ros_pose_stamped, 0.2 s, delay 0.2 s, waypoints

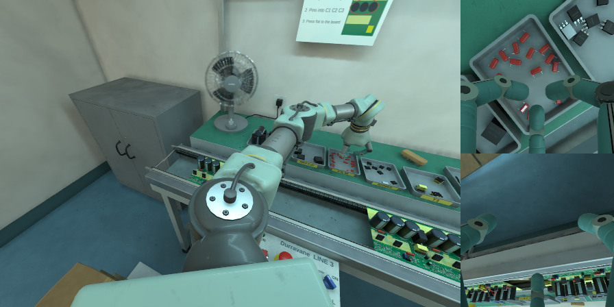R 472 -24 127, 32 22 -92, -13 97 19, 100, tips 0 -58 147, 50 29 147, -50 29 147. L 599 629 141, 30 14 -94, 78 -60 16, 22, tips 0 19 133, 16 -9 132, -16 -10 133. Base. Head 84 38. Camera 19 111 606, 9 77 -63, 99 -11 1
right_pose: {position: {x: 0.4719, y: -0.0242, z: 0.1267}, orientation: {x: -0.047, y: 0.979, z: 0.103, w: 0.167}}
right_gripper: {position: 0.1003}
right_thumb: {thumb_x: 0.0000, thumb_y: -0.0583, thumb_z: 0.1466}
right_index: {index_x: 0.0503, index_y: 0.0293, index_z: 0.1467}
right_middle: {middle_x: -0.0501, middle_y: 0.0292, middle_z: 0.1471}
left_pose: {position: {x: 0.5990, y: 0.6293, z: 0.1413}, orientation: {x: 0.879, y: 0.447, z: 0.169, w: 0.006}}
left_gripper: {position: 0.0215}
left_thumb: {thumb_x: 0.0000, thumb_y: 0.0186, thumb_z: 0.1329}
left_index: {index_x: 0.0162, index_y: -0.0093, index_z: 0.1324}
left_middle: {middle_x: -0.0162, middle_y: -0.0099, middle_z: 0.1326}
base: {forward: 0.0000, left: 0.0000, turn_left: 0.000}
head: {pan: 1.458, tilt: 0.664}

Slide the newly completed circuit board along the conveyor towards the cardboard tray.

right_pose: {position: {x: 0.4725, y: -0.0242, z: 0.1266}, orientation: {x: -0.049, y: 0.980, z: 0.101, w: 0.164}}
right_gripper: {position: 0.1013}
right_thumb: {thumb_x: 0.0000, thumb_y: -0.0584, thumb_z: 0.1466}
right_index: {index_x: 0.0506, index_y: 0.0284, index_z: 0.1467}
right_middle: {middle_x: -0.0503, middle_y: 0.0294, middle_z: 0.1471}
left_pose: {position: {x: 0.5557, y: 0.6208, z: 0.1545}, orientation: {x: 0.838, y: 0.522, z: 0.160, w: 0.006}}
left_gripper: {position: 0.0214}
left_thumb: {thumb_x: 0.0000, thumb_y: 0.0185, thumb_z: 0.1330}
left_index: {index_x: 0.0162, index_y: -0.0095, index_z: 0.1323}
left_middle: {middle_x: -0.0166, middle_y: -0.0098, middle_z: 0.1322}
base: {forward: -0.0001, left: 0.0000, turn_left: 0.000}
head: {pan: 1.464, tilt: 0.663}
